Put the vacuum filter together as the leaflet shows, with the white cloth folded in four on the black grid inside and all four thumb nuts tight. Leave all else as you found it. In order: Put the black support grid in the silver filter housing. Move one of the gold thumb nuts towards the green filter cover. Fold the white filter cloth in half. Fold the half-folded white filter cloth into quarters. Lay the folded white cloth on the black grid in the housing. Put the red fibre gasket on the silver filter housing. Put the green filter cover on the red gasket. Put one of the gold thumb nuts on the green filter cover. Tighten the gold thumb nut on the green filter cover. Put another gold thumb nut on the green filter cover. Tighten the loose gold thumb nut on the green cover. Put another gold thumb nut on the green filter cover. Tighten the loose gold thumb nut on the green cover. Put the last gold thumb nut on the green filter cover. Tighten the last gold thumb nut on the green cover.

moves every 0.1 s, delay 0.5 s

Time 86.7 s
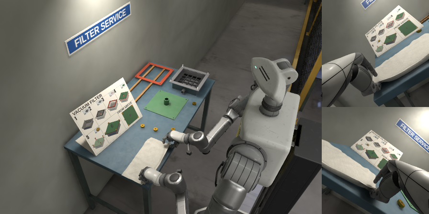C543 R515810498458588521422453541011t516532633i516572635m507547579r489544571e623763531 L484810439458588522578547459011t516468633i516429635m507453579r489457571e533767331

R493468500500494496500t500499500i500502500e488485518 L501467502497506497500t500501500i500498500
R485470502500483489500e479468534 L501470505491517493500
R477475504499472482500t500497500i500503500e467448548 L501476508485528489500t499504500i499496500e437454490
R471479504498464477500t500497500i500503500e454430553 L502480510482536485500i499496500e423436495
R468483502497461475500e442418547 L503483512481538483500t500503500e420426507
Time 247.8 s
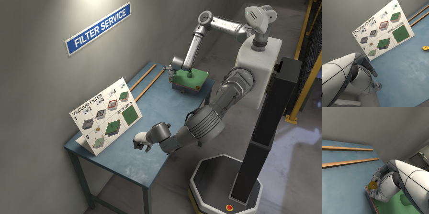C543 R524791639500600499492501600019t515532634i526569635m507564634r488547560e582689660 L483773460501600500588500453009t516467634i516431635m507453580r489456571e543661399

R501500501i500503500
Ri500500499m500503499
R502499501t500499500i500499500m500502500r500499501
R501495501500497501500t499497500i500503500m500505501r500498505
R499491500500491501500m500505501r501497507e503490503
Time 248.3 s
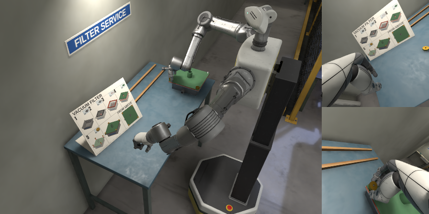C543 R524791639500600500492500600024t515529634i526572636m507567634r488547560e582689659 L483773460501600500588500453009t516467634i516431635m507453580r489456571e543661398

R500489500500481500500i500502500m500504501r501498507e508485507
R501489500500470500500r500499505e514483511
R502493501500456500500r500500504e524484518
R502496501500445500500m500501500e534486523
R503500502499440500500e540489524
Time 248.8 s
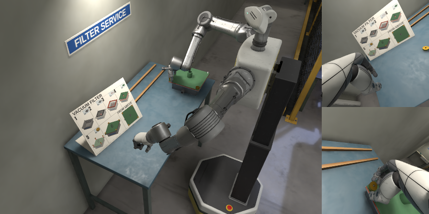C543 R524791639500600500491500600030t515526634i526574635m507572634r488546562e582689660 L483773460501600500588500453009t516467634i516431635m507453580r489456571e543661398

R503499502499438501500e539488521
R503499501499437501500
R503499501499437501500
R502500502498438500500
R502500503498438500500
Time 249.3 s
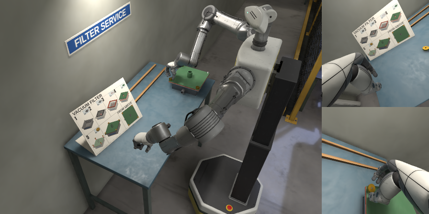C543 R523787639501600501435500576035t514524634i526576635m507576635r489544571e591681666 L483773460501600500588500453009t516467634i516431635m507453580r489456571e543661399

R502500502498438500500
R502500502499438499500
R500499501499438499500
R500498501499438499500
R500499500499438499500
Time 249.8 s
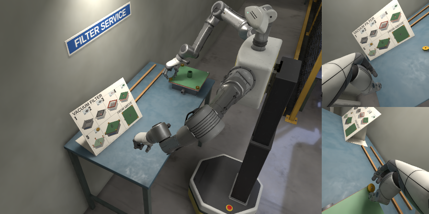C543 R523787639500600501406501467036t514524634i526576635m507577635r489544571e606679674 L483773460501600500588500453009t516467634i516431635m507453580r489456571e543661398

R500498500500438499500
R500498499500438499500
R500498499501438499500
R500499498501438499500
R500499499502438499500
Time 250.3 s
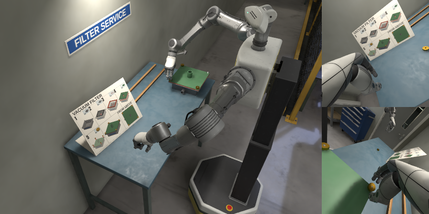C543 R524787640499600501476500403036t514524634i526576635m507577635r489544571e595685669 L483773460501600500588500453009t516467634i516431635m507453580r489456571e543661399

R500499499502438499500
R501499499502438499500e479491475
R502500499501438499500
R501501499501440499500t500502500i500498500m500499500
R501504499501448499500t500503500
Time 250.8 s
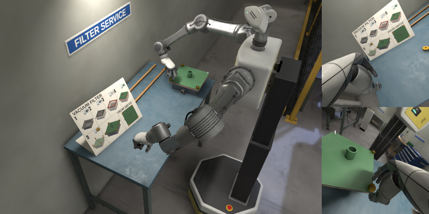C543 R523787640499600499582501443036t514524634i526576635m507577635r489544571e570690648 L483773460501600500588500453009t516467634i516431635m507453580r489456571e543661398

R501507498501460500500t501509498i499496499m500496499r500500498
R502509499501474500500t500501500i500499500m501500500r500499500
R501509499501485500500t500500501i500499500m500499500r500500501e498505498
R501505500500493500500t499497501i500497501m500497501r500500501e500509500
Ri500496500m500493500
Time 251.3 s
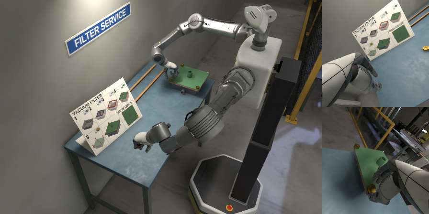C543 R523787640500600499589501545034t514525634i526575635m507576635r489544571e563681640 L483773460501600500588500453009t516467634i516431635m507453580r489456571e543661398

Ri500495500m500495500
Ri500494500m500495500
Rm500501500
Rt501508499i499498499m500497499r500500499
Rt502518496i499494497m499493497r500500497
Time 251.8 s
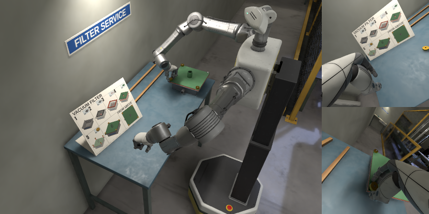C543 R523791639500600500568500573028t515528634i526572636m507573635r489544571e563680639 L483773460501600500588500453009t516467634i516431635m507453580r489456571e543661398

Rt502526492i498489496m499488495r500500497
Rt501518494i499491497m499490496r500500497
Rt501518495i498490497m500489496r500500497
Rt501517495r500500497
Rt501517495r500500497
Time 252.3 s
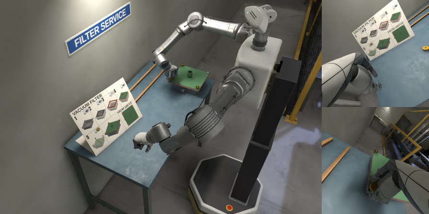C543 R523791639500600500569500573022t515530634i526568636m507569635r489544571e563681639 L483773460501600500588500453009t516467634i516431635m507453580r489456571e543661399

Rt501518494r500501497
Rt501518494r500501497
R502499500500502500500t501518494r500501497
R501500500500513500500t501518494r500501498
R501500501500526500500t501518494
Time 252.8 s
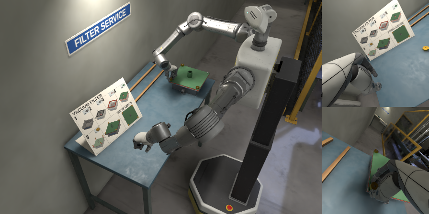C543 R523791639500600500569500573019t516532634i526567635m507568635r489544566e563681639 L483773460501600500588500453009t516467634i516431635m507453580r489456571e543661398

R501500501500541501500t501519494i499489497r500502499
R501500501500552501500t501522493i498488496m499488495
R501500501500558500500t501525491i498487495m499486494
R501500502500559500500t501526491i497486495
R501500502500559501500t501525491
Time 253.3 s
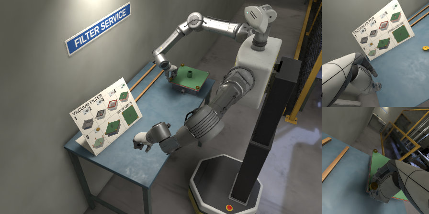C543 R523791639501600500577500564019t516532634i525567635m507568635r489545561e563684639 L483773460501600500588500453009t516467634i516431635m507453580r489456571e543661399

R501500502500559501500t501525491
R502500502499559501500t501525491e528510528
R501500502499559501500t501525491
R501500502500559501500t501525491
R502499502500559501500t501525491
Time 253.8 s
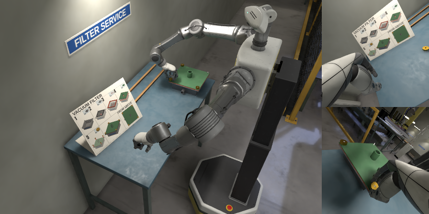C543 R523791640501600501597499476018t516533634i526567635m506568635r489547560e569698645 L483773460501600500588500453009t516467634i516431635m507453580r489456571e543661399

R502499502500560502500t501525491
R502499503499560502500t501525491
R502499503499560502500t500525491
R502499502500559501500t500525491
R502499502500559501500t500525491
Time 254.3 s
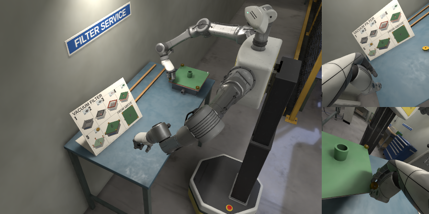C543 R523791640501600501539500408018t516533634i526567635m506568635r489547560e582699658 L483773460501600500588500453009t516467634i516431635m507453580r489456571e543661399

R501499501500559502500t500525491
R501499500500559502500t500525491
R500498500500559502500t500525491e465459484
R500498501500559501500t500526490e473481487
R501499502501559500500t500528490i498489496m500488495e484510492
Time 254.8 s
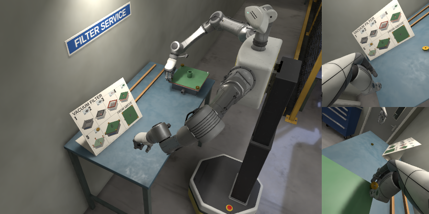C543 R524791639502600501440501420018t516533634i526567635m506568635r489547560e605693673 L483773460501600500588500453009t516467634i516431635m507453580r489456571e543661398

R503499502502559499500t500528490m500489495e482520491
R503499501502559499500t500528490
R502499501501559499500t500527490e466516479
R502499500501557499500t500527491i498488496
R502499500501548499500t500527491e470512478
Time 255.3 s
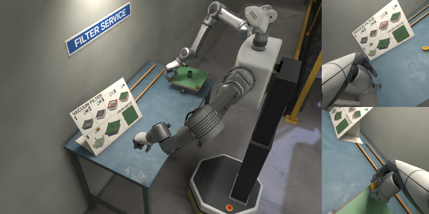C543 R523791639499600498402500522019t515531634i525565635m506566635r489547560e598678670 L483773460501600500588500453009t516467634i516431635m507453580r489456571e543661399

R502499500501536499500t500521493i499491497m499491496
R502499500501521499500t500507498i499497499m500497499
Rt500499500i499500500m501500500
Ri499501500m501500500
Rt500499500m500501500
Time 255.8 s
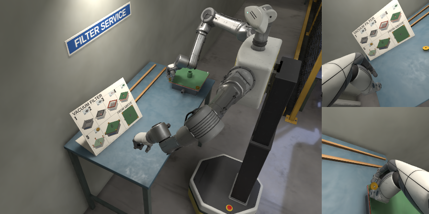C543 R523791639499600499468501595019t515531634i526566635m507567635r489547560e584687661 L483773460501600500588500453009t516467634i516431635m507453580r489456571e543661399

Ri500501500
Rt500498500i500502500m499503500
Rt500497500i500503500
hold
Rt500500499i500502500m500502500r500499502
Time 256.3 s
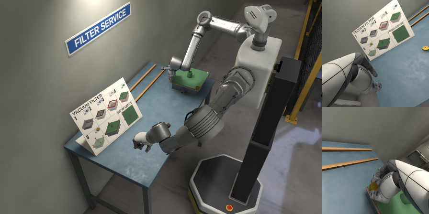C543 R523791640500600500493500600022t515529634i525568635m508568635r489547560e581688659 L483773460501600500588500453009t516467634i516431635m507453580r489456571e543661399

R501498500500499500500t500501500i500502500m500503500r500498505
R501495500500496500500t500498500i500505500m500505500r500499506
R502491500500491500500r500499506
R502489501500481500500r500499505e509487508
R502489501500470500500r500498504e515483512
R502492501500456501500e525484517
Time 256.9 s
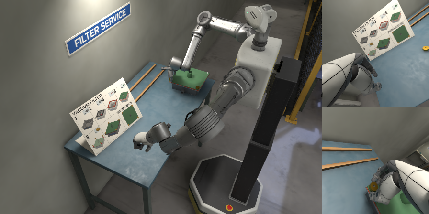C543 R523791639500600500493500600029t515526634i525572636m507572635r489547561e581688659 L483773460501600500588500453009t516467634i516431635m507453580r489456571e543661399

R502496501499445501500e534485522
R503499501499439500500r500500501e540488524
R503500501499438500500e539491521
R502500501499438501500
R502499502499437501500
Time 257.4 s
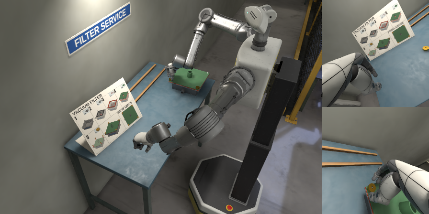C543 R523787639501600501460500592035t514525634i525577636m507577635r489544570e587682664 L483773460501600500588500453009t516467634i516431635m507453580r489456571e543661399

R502499502498437500500
R503499502498438500500
R502499502498438500500
R501499502499438500500e480522492
R500500502499438499500
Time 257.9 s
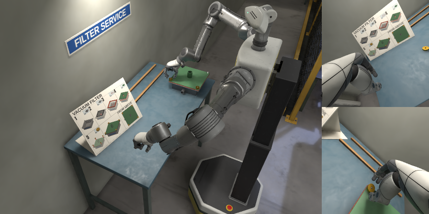C543 R523787639501600501402500521036t514525634i525577636m507577635r489543571e602677672 L483773460500600500588500453009t516467634i516431635m507453580r489456571e543661398

R501500501499438499500
R500499500499438499500
R500499500500438499500
R500499499501438499500e445513458
R500498499501438499500
